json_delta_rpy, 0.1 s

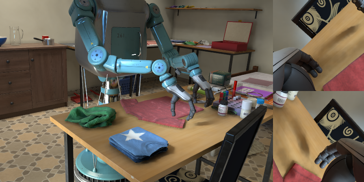R 611 -71 42, 0 0 -100, 94 35 0, 50, tips 15 14 125, 21 79 125, 4 80 125. L 558 145 42, 0 0 -100, -100 -1 0, 49, tips 15 -15 124, 21 -79 125, 4 -79 125. Base. Camera 1250 -905 440, -72 64 -28, 66 75 4

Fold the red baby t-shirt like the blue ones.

{"right": {"position": {"x": 0.0, "y": 0.2, "z": -1.5}}, "left": {"position": {"x": 0.1, "y": 0.0, "z": -0.9}, "grip": 0.52}}
